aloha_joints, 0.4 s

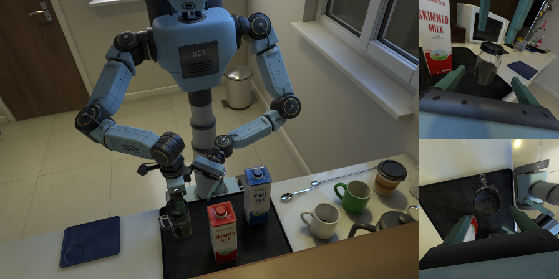R joints 67 30 -68 85 -111 98 139, 508 -165 178, 0 0 -100, -100 -2 0, 91. L joints 33 18 -82 94 -48 -32 -91, 434 -111 102, 71 -68 -16, -69 -73 3, 103. Torso joints 417. Camera 1083 -140 917, -73 11 -67, 21 97 -7
[0.578, 0.314, -1.426, 1.649, -0.830, -0.556, -1.580, 0.94, 1.175, 0.517, -1.180, 1.482, -1.932, 1.711, 2.425, 0.83, 0.417]

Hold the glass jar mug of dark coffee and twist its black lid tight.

[0.577, 0.315, -1.426, 1.649, -0.831, -0.556, -1.579, 0.94, 1.172, 0.528, -1.180, 1.479, -1.934, 1.705, 2.413, 0.83, 0.417]
